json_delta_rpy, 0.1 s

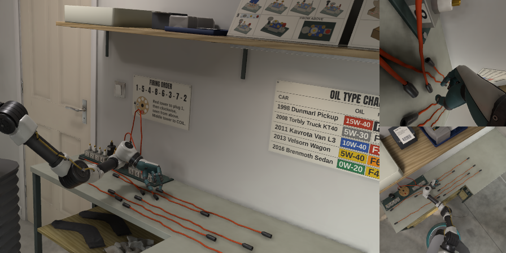R 377 -660 851, -62 -42 -66, 56 -83 0, 14, tips 15 26 124, 15 68 125, 6 43 74, -10 40 66, -22 39 59. Base. Camera -1340 -1064 1595, 96 15 -25, 17 -98 6

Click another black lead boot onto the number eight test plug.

{}
